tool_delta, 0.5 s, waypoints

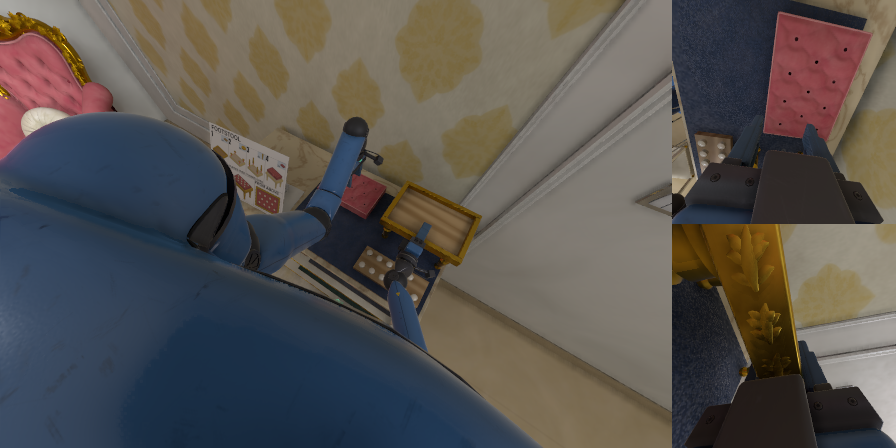R 306 720 373, 57 -1 82, 0 -100 0, 40. L 55 680 583, 1 100 2, 57 -2 82, 58. Base. Camera 879, -1 87 49, 100 1 0

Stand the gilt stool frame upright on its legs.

R499498500499500500520 L500500500 B500500500
